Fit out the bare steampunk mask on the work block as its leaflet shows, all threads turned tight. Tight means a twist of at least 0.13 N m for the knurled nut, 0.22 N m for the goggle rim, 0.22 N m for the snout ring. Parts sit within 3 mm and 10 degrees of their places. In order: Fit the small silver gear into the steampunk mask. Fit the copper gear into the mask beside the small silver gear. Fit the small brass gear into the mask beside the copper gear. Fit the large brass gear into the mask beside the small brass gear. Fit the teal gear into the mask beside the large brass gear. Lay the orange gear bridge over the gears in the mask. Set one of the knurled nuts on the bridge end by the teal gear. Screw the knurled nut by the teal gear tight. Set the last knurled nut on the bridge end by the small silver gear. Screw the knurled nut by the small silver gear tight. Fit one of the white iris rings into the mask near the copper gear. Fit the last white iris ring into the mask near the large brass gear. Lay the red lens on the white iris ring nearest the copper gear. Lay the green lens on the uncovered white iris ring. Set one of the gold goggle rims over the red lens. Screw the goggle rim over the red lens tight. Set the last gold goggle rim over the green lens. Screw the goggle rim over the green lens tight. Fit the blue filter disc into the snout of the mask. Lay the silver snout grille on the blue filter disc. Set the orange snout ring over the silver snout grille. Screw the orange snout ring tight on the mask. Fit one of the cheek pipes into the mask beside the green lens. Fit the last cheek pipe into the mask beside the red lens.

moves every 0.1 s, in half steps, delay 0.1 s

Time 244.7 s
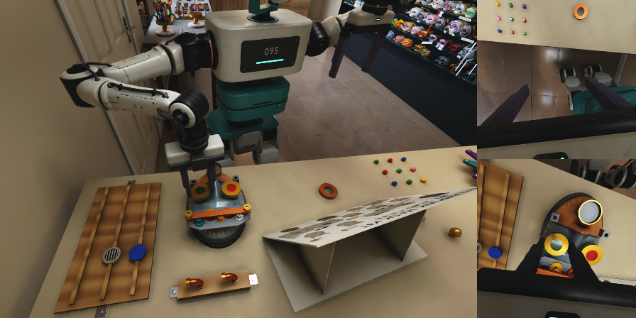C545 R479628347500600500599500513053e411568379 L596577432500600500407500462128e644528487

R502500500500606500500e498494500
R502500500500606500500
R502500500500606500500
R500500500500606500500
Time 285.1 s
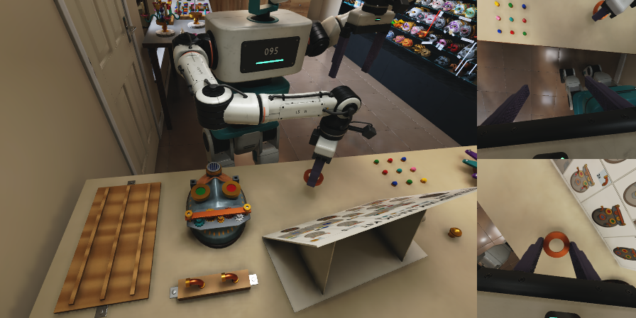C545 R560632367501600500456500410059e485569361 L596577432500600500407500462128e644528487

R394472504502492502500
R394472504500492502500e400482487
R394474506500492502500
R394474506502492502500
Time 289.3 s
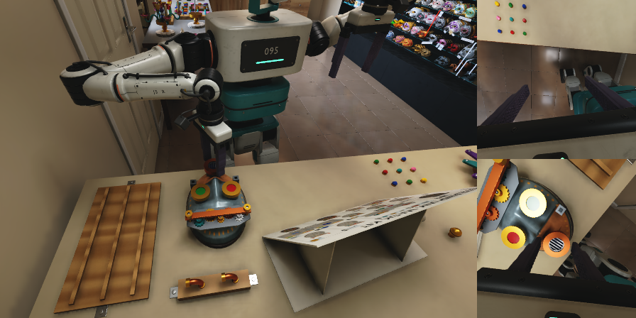C545 R487628371500600500443500582069e412567378 L596577432500600500407500462128e644528487

R500500500500468500500
R500498500500438500500
R500500500500414500500
R500500500500400500500
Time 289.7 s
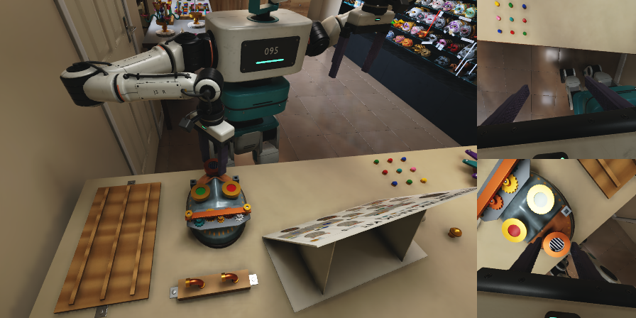C545 R487627371500600500419500559066e412567378 L596577432500600500407500462128e644528487

R500500500500394500500
R500500500500390500500e498496500
R500500500500390500500
R500500500500392500500
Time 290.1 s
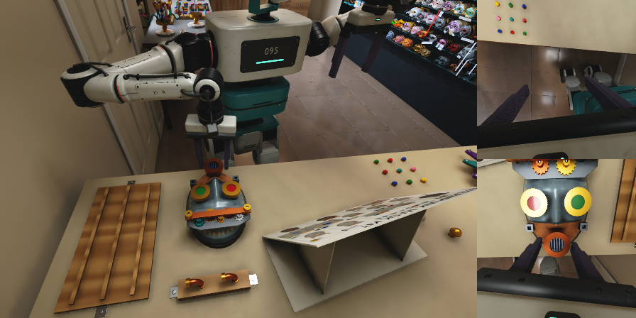C545 R487627371500600500402500480066e412567378 L596577432500600500407500462128e644528487

R500500500500392500500
R500500498500394500500
R500500500500406500500
R500500500500426500500e498496500
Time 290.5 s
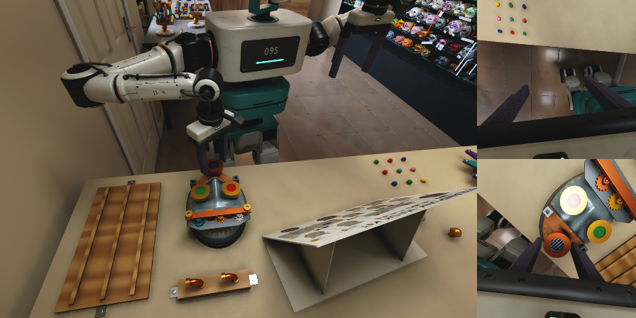C545 R487627370500600500447500415066e412568378 L596577432500600500407500462128e644528487

R500500500500458500500
hold
hold
R500500500500500500488
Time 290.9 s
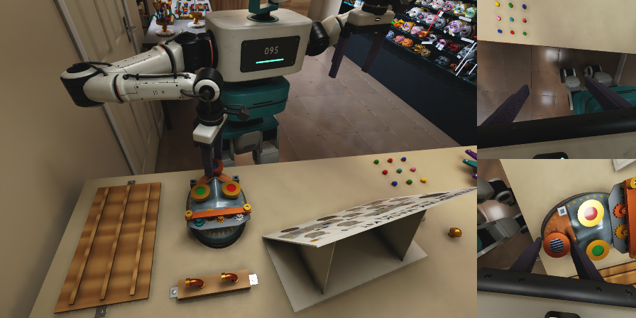C545 R487627370500600500471500404066e412567378 L596577432500600500407500462128e644528487

hold
hold
hold
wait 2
R500500500500506500494
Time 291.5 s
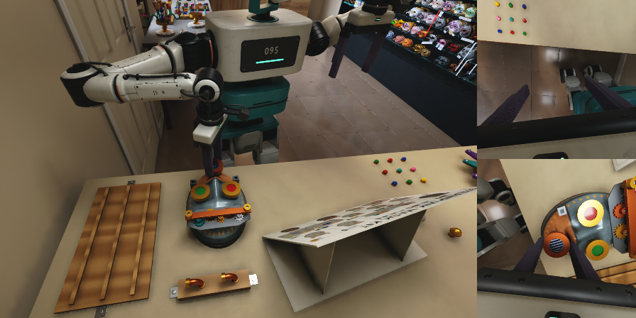C545 R487627370500600500471500404059e412567378 L596577432500600500407500462128e644528487

R500500500500532500500
R500500500500562500500
R500500500500586500500
R500500502500600500500
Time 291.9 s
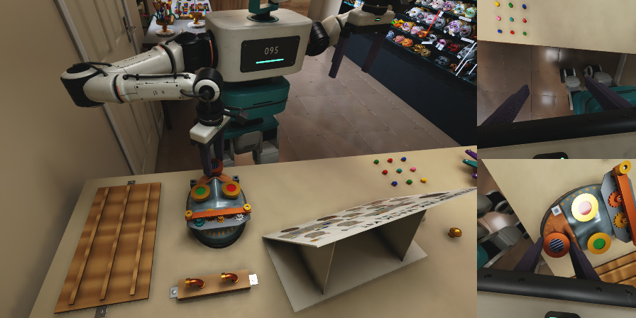C545 R487627370500600500441500419059e412568378 L596577432500600500407500462128e644528487

R500500502500606500500e500494500
R500500502500608502500
R500500502500608502500
R502500502500608500500
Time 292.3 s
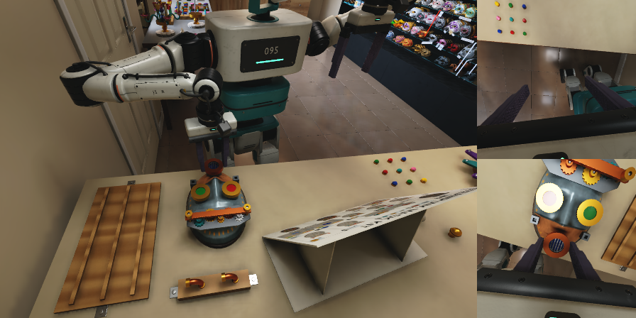C545 R486627370500600500401500488059e412567378 L596577432500600500407500462128e644528487

R502500502500608500500
R502500500500606500500e498496500 Le500502500
R502500500500594498500
R502500500500576498500
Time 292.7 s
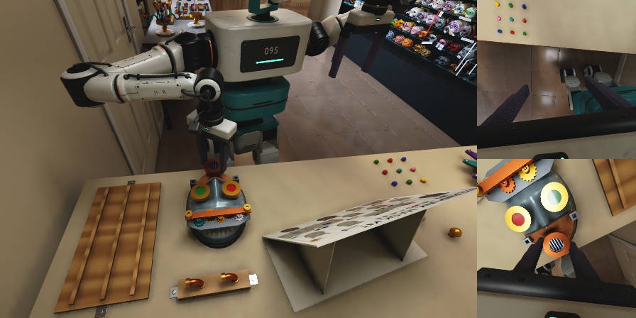C545 R486627370499600500423500563059e412567378 L596577432500600500407500462128e644528487

R502500500500544498500
hold
hold
R502500500500500500510
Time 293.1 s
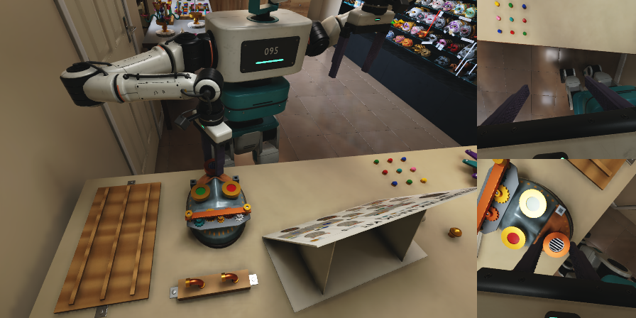C545 R486627370500600500443500582059e412567378 L596577432500600500407500462128e644528487

R502500500500500500508
hold
hold
R498500500500494500500
